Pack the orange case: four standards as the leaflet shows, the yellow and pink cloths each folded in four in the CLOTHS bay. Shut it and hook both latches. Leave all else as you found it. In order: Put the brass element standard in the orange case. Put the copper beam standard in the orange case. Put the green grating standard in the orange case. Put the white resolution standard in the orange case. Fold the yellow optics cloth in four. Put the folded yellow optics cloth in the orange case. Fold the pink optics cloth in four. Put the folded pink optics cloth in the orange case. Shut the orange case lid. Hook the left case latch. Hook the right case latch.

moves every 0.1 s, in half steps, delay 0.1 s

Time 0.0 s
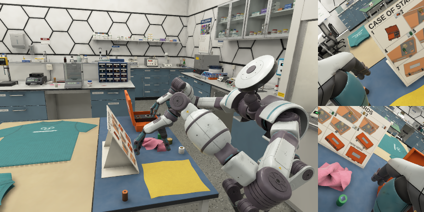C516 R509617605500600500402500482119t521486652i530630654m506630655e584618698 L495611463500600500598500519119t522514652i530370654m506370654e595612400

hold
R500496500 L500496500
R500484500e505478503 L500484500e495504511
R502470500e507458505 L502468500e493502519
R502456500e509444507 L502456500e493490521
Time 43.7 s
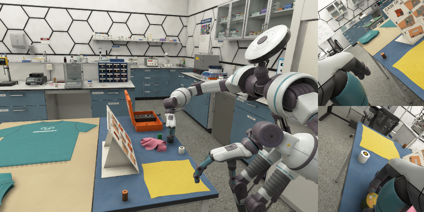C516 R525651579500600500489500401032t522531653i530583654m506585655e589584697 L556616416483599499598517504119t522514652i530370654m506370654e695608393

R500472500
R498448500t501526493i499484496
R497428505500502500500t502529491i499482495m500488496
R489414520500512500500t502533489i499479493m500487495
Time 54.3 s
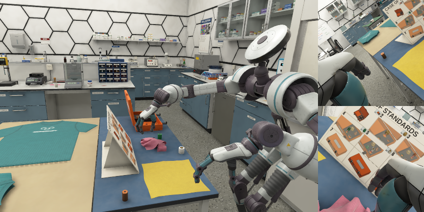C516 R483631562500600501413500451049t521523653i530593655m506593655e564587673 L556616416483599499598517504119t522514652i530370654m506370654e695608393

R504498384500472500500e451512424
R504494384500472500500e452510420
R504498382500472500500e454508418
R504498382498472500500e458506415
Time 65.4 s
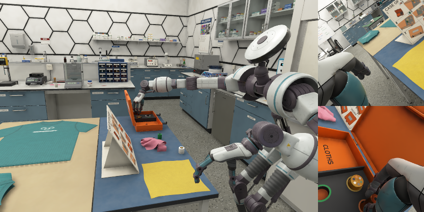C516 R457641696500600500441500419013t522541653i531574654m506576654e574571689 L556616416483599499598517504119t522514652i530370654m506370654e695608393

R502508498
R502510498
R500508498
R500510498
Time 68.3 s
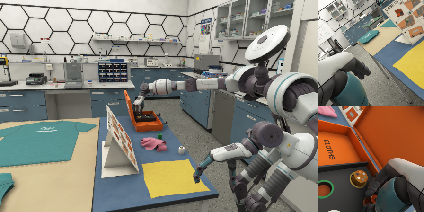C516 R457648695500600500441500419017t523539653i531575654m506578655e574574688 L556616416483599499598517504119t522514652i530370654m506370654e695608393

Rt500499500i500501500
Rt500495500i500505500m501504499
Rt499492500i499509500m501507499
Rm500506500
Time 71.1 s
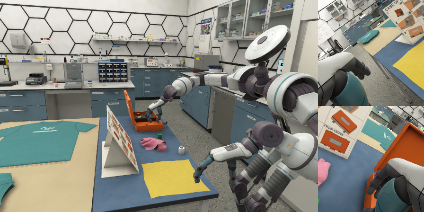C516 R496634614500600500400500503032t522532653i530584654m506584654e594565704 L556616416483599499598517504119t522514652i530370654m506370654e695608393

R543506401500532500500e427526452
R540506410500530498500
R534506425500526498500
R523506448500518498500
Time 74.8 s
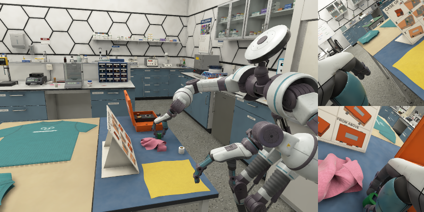C516 R505649591500600500404500527020t521539652i530580654m506580653e576578689 L556616416483599499598517504119t522514652i530370654m506370654e695608393

R499436506
R495420523t503523492i499483494m501493497e510462517
R490418542t504526490i499481493m501492497e522454525
R486436569t504529489i499478493m501491497e542458539
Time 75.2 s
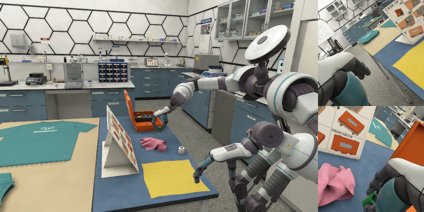C516 R504634595500600500404500527020t521539652i530580654m506579653e579571693 L556616416483598500598517504119t522514652i530370654m506370654e695608393

R480462590e557466544
R476486604i499478492e565472547
R475494607e567478543
R475500607e562482536
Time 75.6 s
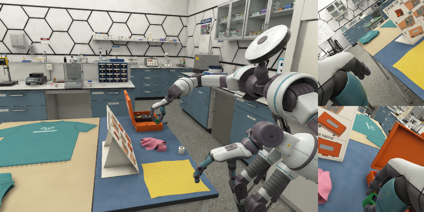C516 R500629612500600500404500527020t521539652i529579654m506579654e588566700 L556616416483598500598517504119t522514652i530370654m506370654e695608393

R476498604e559480532
R476500604e555478529
R476500604e550476525
R476498604
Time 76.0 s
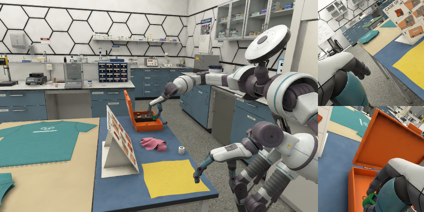C516 R494629633500600500404500527020t521539652i529579654m506579653e600562708 L556616416483598500598517504119t522514652i530370654m506370654e695608393

R477498606
R477500606
R476500604
R474500605
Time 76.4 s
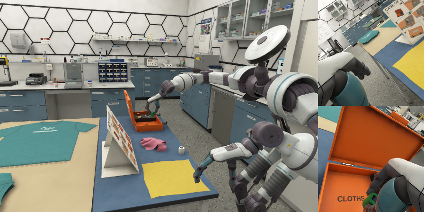C516 R489629655500600499404500527020t521539652i529579654m506579653e609559712 L556616416483598500598517504119t522514652i530370654m506370654e695608393

R476502604
R476510602
R479518596502502502500
R484538571
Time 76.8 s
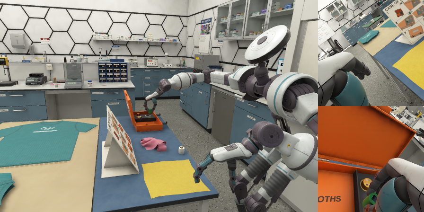C516 R483631678500600500404500527020t521539652i529579654m506579653e614557714 L556616416483598500598517504119t522514652i530370654m506370654e695608393

R491554540
R496552515
R499538504
R500518500t503526491i500481493m501492497
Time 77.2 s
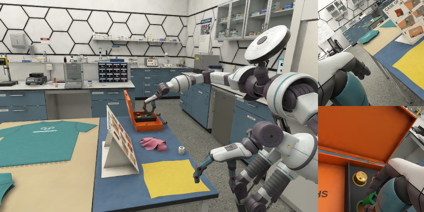C516 R482640683500600500404500528020t521539652i529579654m506579653e614559714 L556616416483599499598517504119t522514652i530370654m506370654e695608393

Rt503520494i500485495m501494498
Rt502519494
hold
hold
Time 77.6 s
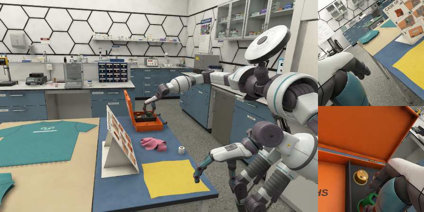C516 R482641683500600500404500528020t521538652i530579654m506579654e613559714 L556616416483598499598517504119t522514652i530370654m506370654e695608393

R500504498
R502508498
R502510500
R502510500t503524492i499484494m500493497
R500510500t504527490i499481493m500492496
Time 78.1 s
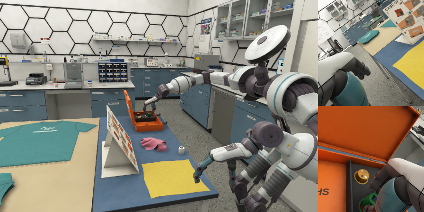C516 R482643683500600500404500528020t521538652i530579654m506579654e613559714 L556616416483599499598517504119t522514652i530370654m506370654e695608393

R500510500t504530488i499479492m500491496
R500510500
R500510500t504530489
R500510500
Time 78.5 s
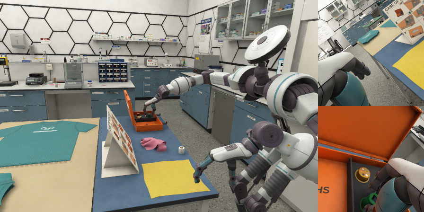C516 R482645683500600500404500528019t521539652i529579654m505579653e613560713 L556616416483599499598517504119t522514652i530370654m506370654e695608393

R500510500
R500512500
R500512500
R500512500
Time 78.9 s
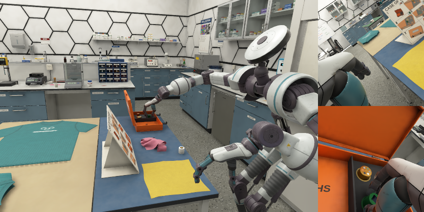C516 R482647683500600500404500528019t521539652i529579654m505578653e612560713 L556616416483599499598517504119t522514652i530370654m506370654e695608393

R500508500
R502508500
hold
R498502500
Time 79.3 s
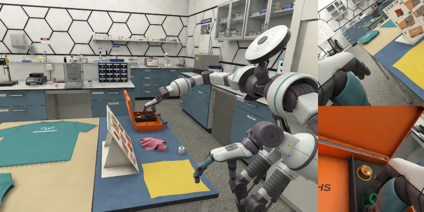C516 R482648683499600500404499528019t521539652i529579654m505579653e612561713 L556616416483598500598517504119t522514652i530370654m506370654e695608393

R500502502
hold
hold
R500502500
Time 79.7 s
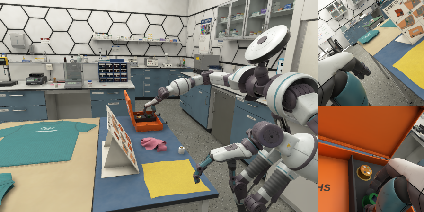C516 R482648683500600500404500528019t521539652i529579654m505579653e612561713 L556616416483599499598517504119t522514652i530370654m506370654e695608393

hold
Rt503528490i500480493
Rt501514496i500490497m501496499
Rt500499500i499500500m500500501
Ri499501500m500501500
hold
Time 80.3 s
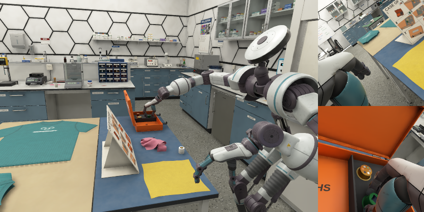C516 R482648683500600500404500528021t521538652i530580654m505579654e612561713 L556616416483598499598517504119t522514652i530370654m506370654e695608393

Rt500499500i500501500m500501499
Ri500501500
Rt500494500i500505500m500505500
Rt500492500i500507500m500507500
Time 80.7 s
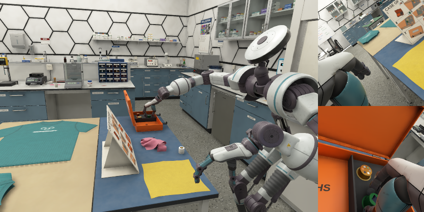C516 R482648683500600500404500528024t521537652i529581654m505581653e612561713 L556616416483598499598517504119t522514652i530370654m506370654e695608393

Rt500491501i501508500m501506501
Rt500492501i501506500m501502501
R500496500
R502486500t500499500m500501500
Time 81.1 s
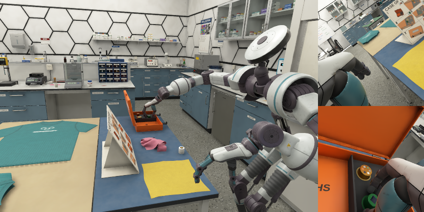C516 R482648683500600500404500528040t521528653i530590654m506588654e612561713 L556616416483598499598517504119t522514652i530370654m506370654e695608393

R500466500t501510499i500495500m500498500
R500444500t502521496i499488498m500495498
R505426489500496500500t500499500i500501500m500499500
R512418472500490500500t499493502i500501501
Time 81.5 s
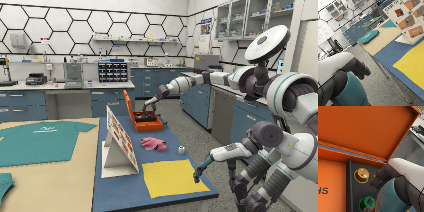C516 R482642683500600500404499528028t522536652i530585654m506586654e614559714 L556616416483599499598517504119t522514652i530370654m506370654e695608393

R520436445500480500500
R530470415500470498500
R538498396500462498500t500499500
R539506389500460500500
